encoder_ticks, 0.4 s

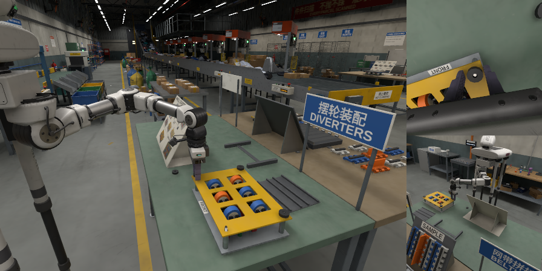R joints -47 95 92 106 86 86 128, 728 -52 87, 0 0 -100, 11 99 -1, 38. Torso joints 681. Base. Camera 534 -775 534, 27 89 -36, 96 -29 -1
1515,3130,3100,3251,3021,3027,3503,38,681,0,0,2048

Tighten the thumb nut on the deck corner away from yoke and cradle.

1517,3150,3117,3251,3006,3006,2881,38,681,0,0,2048
